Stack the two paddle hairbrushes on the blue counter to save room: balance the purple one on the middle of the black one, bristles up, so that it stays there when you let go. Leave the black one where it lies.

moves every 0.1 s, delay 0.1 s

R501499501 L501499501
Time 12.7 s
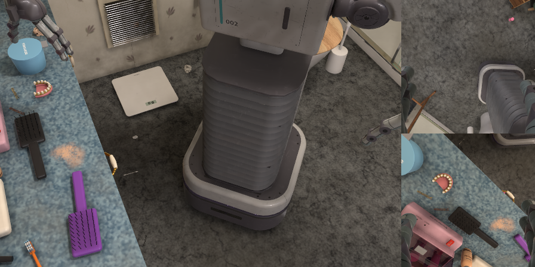C552 R406664447500600500593500464126t500425646i512574647m488574647e409618540 L598653361501600500407501536126t500575645i512426647m488426647e666600427

R502506499498499499500t500506500i500494500m500494500
R503517496495498499500t500512500i500489500m500489500
R504529491491496498500t500511500i500489500m500489500
R506537484488494497500t500509499i500490499m500490499
R508532480489493497500t500507500i500489500m500489500
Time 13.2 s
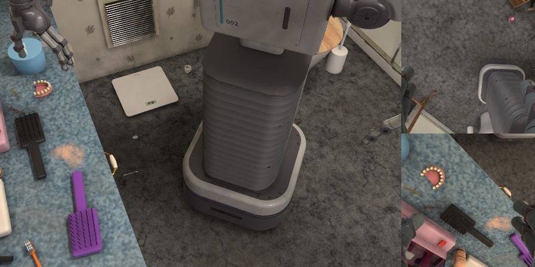C552 R407673443503600491595494468108t500437646i512562647m488562647e407626541 L599653361501600500407500536126t500575645i512426647m488426647e666600427

R509520481494494499500t500506500i500490500m500490500e489543484
R508512483498496501500t500506500i500495500m500495500e487569474
R507510483498497501500t500506500i500496500m500496500e491574467 Le498499498
R506509482499496501500t500500501i500497500m500497500e496558466
R510511472501494501500t500498500i500498500m500498500e499552451
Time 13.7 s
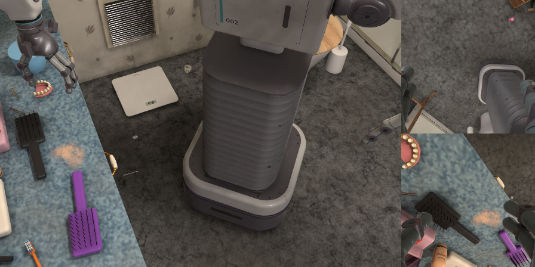C552 R411683432505598482597491478088t500446646i512551647m488551647e403650534 L598653361501600500407501536126t500575645i512426647m488426647e666599427

R514506460501492502500t500503500e501537442
R519506454502490503500t500508500i500494500m500494500e502518439
R520506452503489504500t500502499i500501500m500501500e503504440
R518504451503489504500t500501499i500501500m500501500e505495442
R518503450503488503500i500503500m500503500e509492442
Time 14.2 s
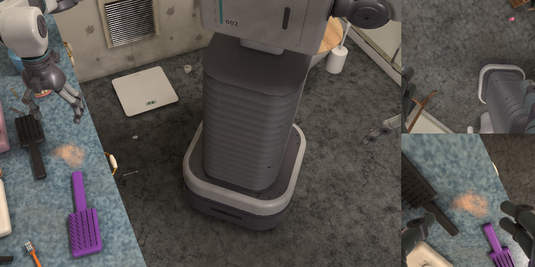C552 R419688407504599489600496496083t500449646i512549647m488549647e403665500 L599653361501600500407501536126t500575645i512426647m488426647e666600427

R518503450503488502500e513490443
R517503451503489502500e516488445
R517503451503490502500e520486446
R517503450503490502500e525488446
R518503450502491502500
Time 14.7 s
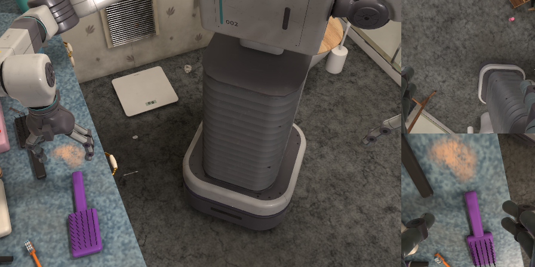C552 R428690379502600497599499517084t500449645i512550647m488550647e412658470 L599653361501600500407501536126t500575645i512426647m488426647e666600427

R518506452502492502500
R517507454501493501500
R514509459501495501500
R510512470500497500500
R506512483
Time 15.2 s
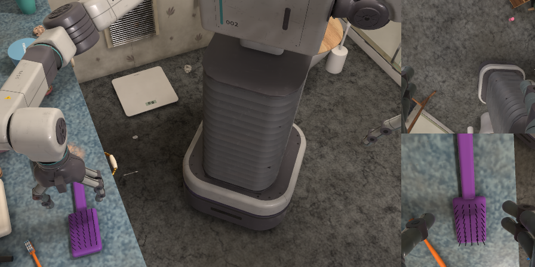C552 R437695356500600501596500528084t500449645i512550647m488550647e430653449 L599653361501600500407500536126t500575645i512426647m488426647e666600427

R501509494
R500503500
R499499502499500500500
hold
R500499501
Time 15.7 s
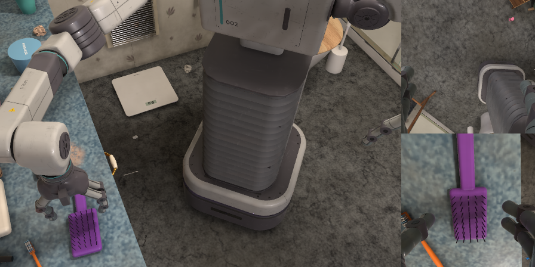C552 R437698354500600500596500528084t500449645i512550647m488550647e431654447 L599653361501600500407500536126t500575645i512426647m488426647e666600427

hold
R500502502
R501510502
R501519502
R501524501
R500523501
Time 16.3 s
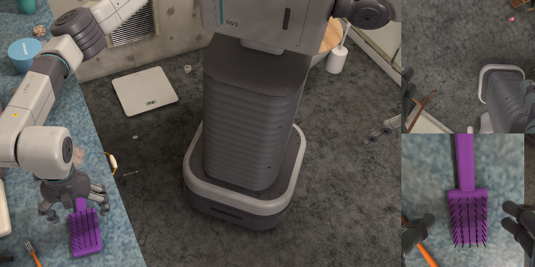C552 R437704354500600500596500528084t500449645i512550647m488550647e432657448 L599653361500600500407500536126t500575645i512426647m488426647e666600427

R500517502
R499511502
hold
R500500502
hold
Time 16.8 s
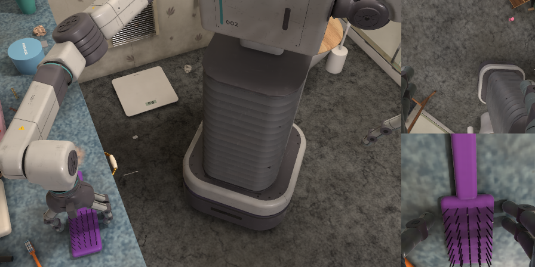C552 R437711354500600500596500528084t500449645i512550647m488550647e432660448 L599653361500600500407500536126t500575645i512426647m488426647e666600427

hold
Rt500506500i500496500m500496500
hold
Ri500495500m500495500
Ri500495500m500495500
Ri500495500m500495500
Ri500495500m500495500
Rt500502500i500495500m500495500
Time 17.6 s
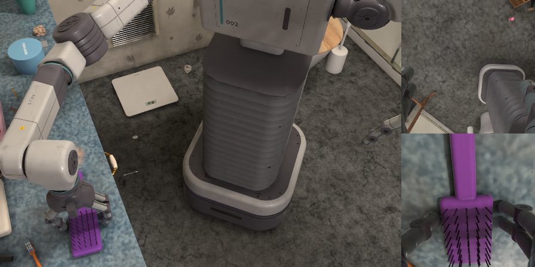C552 R437711354500600500596500528072t500455645i512544647m488544647e432660448 L599653361500600500407500536126t500575645i512426647m488426647e666600427

Rt500505500i500495500m500495500
Ri500495500m500495500
Rt500505500i500495500m500495500
Rt500505500i500495500m500495500
Rt500501500i500495500m500495500
Rt500502500i500499500m500499500
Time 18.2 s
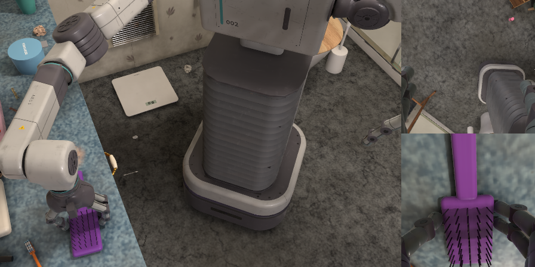C552 R437711354500600500596500528060t500461645i512538646m488538646e432660448 L599653361500600500407500536126t500575645i512426647m488426647e666600427

Rt500508499i500494499m500494499
Rt500516498i500489499m500489499
Rt500518497i500487498m500487498
R500496501t500518497i500486498m500486498
R500487501i500485498m500485498
R500476502500497500500
R499467506499490500500
R497465511499482500500
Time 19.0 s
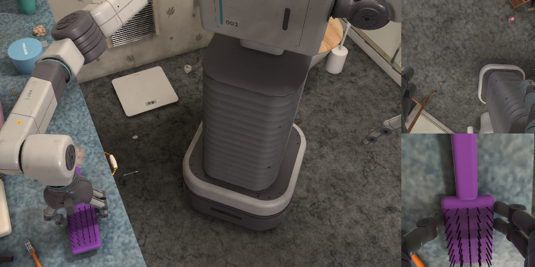C552 R437703355500600500594500534059t500462645i512538646m488538646e430656449 L599653361500600500407500536126t500575645i512426647m488426647e666600427

R493471517500474500500
R489478523500470500500
R487486525500469500500
R486491524500469500500
R486494523501469500500
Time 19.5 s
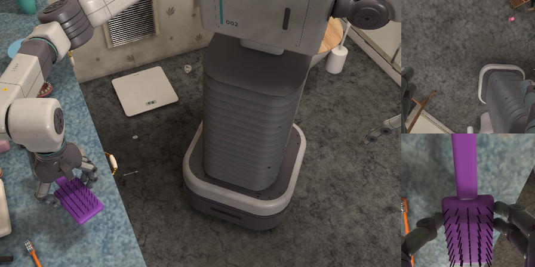C552 R432693365500600499564501577059t500462645i512538646m488538646e421654458 L599653361500600500407500536126t500575645i512426647m488426647e666600427

R486495522501469500500
R487496522501468500500
R487497522500469500500
R487497521500468499500
R487497520500468499500
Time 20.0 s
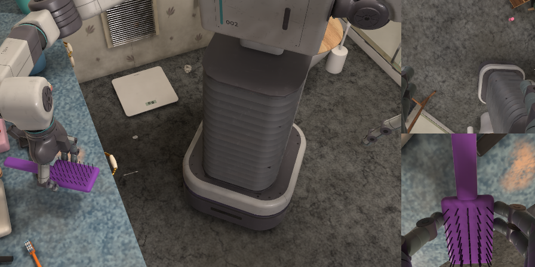C552 R425691376500600500511500599059t500462645i512538646m488538646e413654468 L599653361501600500407500536126t500575645i512426647m488426647e666600427

R487498520500469500500
R487498520500469500500
R487498519501469500500
R486498519501468500500
R487499519500469500500
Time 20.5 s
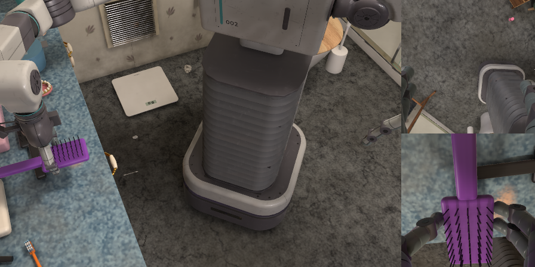C552 R419691385500600500460500592059t500462645i512538646m488538646e409654476 L599653361501600500407500536126t500575645i512426647m488426647e666600427

R487499519500470500500
R488499517500472500500
R490499514500476500500
R493499511500483500500
R496499507500490500500
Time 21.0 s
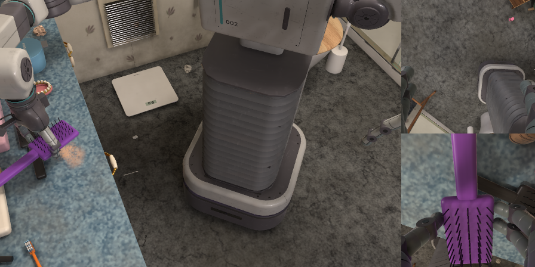C552 R412692393500600500421500561059t500462645i512538646m488538646e405653485 L599653361501600500407500536126t500575645i512426647m488426647e666600427

R498498503500496500500
R499498502
R500498501500500500500
hold
R500498502500498500500
R498499504500495500500
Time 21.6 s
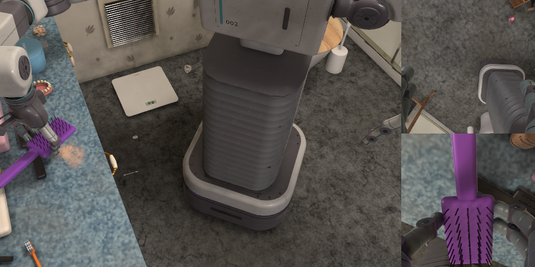C552 R411692394500600500417500556059t500462645i512538646m488538646e404653486 L599653361501600500407501536126t500575645i512426647m488426647e666600427

R496499507500491500500
R494499509500487500500
R493499510500485500500
R492500511500484500500
R492500512500484500500
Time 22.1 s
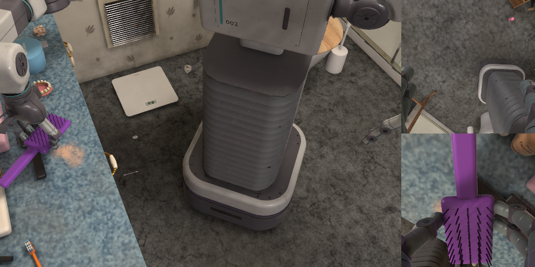C552 R409692398500600500408500540059t500462645i512538646m488538646e403653490 L599653361501600500407500536126t500575645i512426647m488426647e666600427

R492500512500484500500
R492499512500484499500
R492500512500484499500
R491500512500484500500
R491501513500484500500
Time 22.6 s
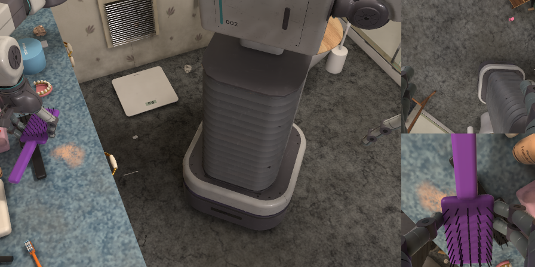C552 R404693404500600500401500511059t500462645i512538646m488538646e402653496 L599653361501600500407500536126t500575645i512426647m488426647e666600427

R490501513500484500500
R490501513500483500500
R490502513500483500500
R489503514500484500500
R488504514500485500500
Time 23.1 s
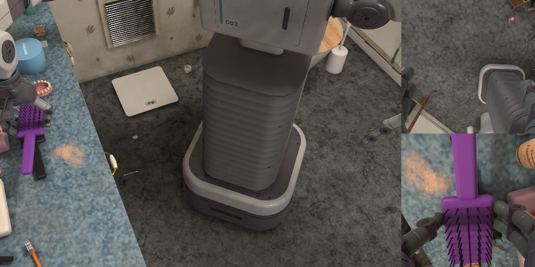C552 R398695411500600500403500477059t500462645i512538646m488538646e401652504 L598653361501600500407500536126t500575645i512426647m488426647e666600427

R489505513500486500500
R490508511500488500500
R492512508
R495514506
R498511504500500500500
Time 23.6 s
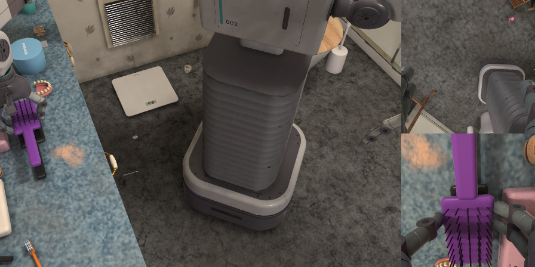C552 R393699416500600500409500459059t500462645i512538646m488538646e400652509 L598653361501600500407501536126t500575645i512426647m488426647e666600427

R499506502
R500502501
hold
R501499501
hold
Rt500511498i500491499m500491499
